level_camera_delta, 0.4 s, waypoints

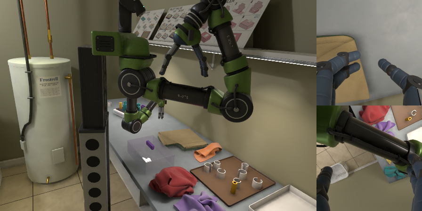R 93 110 709, 0 100 0, 99 0 15, 126, tips 0 -75 146, 12 74 147, -12 74 147. L 48 597 1530, 0 100 0, -8 0 100, 30, tips 0 24 145, 12 -23 146, -12 -23 146. Base. Camera 1590, 2 32 95, 100 -5 0

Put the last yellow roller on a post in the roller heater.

R500500500 L580508356499532499499t500501500i500501500m500499500 B500500500
